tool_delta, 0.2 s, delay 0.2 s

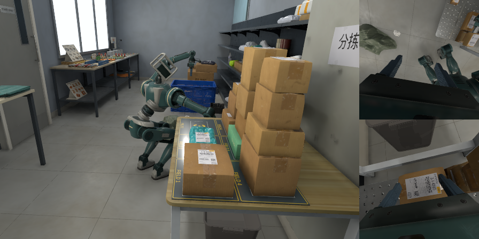R 373 1020 1837, -2 80 -60, -100 0 3, 96. L 128 372 2440, -3 100 0, -5 0 -100, 84. Base. Camera 1307, 1 34 94, 100 -3 0

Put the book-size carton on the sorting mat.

R536499582500500502500 L500500500 B500500500
